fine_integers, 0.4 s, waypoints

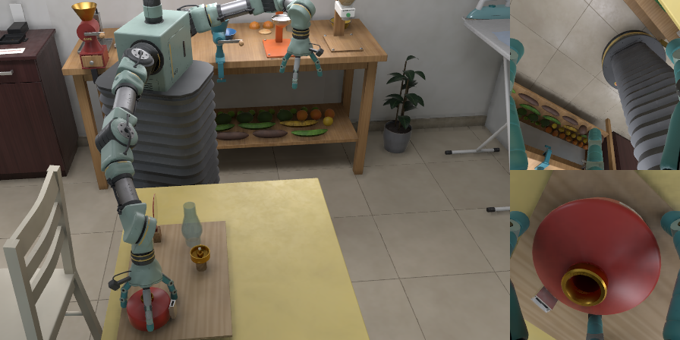R 308 -823 35, 8 -22 -97, -45 86 -23, 139, tips 0 -77 146, 67 39 147, -67 39 146. L 537 83 336, 0 0 -100, 0 -100 0, 142, tips 0 82 147, 71 -41 147, -71 -41 147. Base. Camera 822 -1618 1107, -21 79 -57, 97 25 -1
30849,-82302,3527,-7319,30108,-3711,13859,0,-7709,14637,6699,3866,14660,-6707,3872,14642,53697,8267,33617,-31401,-9,30,14210,0,8201,14656,7110,-4105,14652,-7110,-4105,14652,0,0,0

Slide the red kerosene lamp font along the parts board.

30700,-82100,3780,-7318,30108,-3714,13836,0,-7651,14616,6690,3815,14618,-6698,3849,14618,53690,8257,33617,-31412,-6,16,14210,0,8202,14656,7110,-4105,14653,-7110,-4105,14652,2,2,0
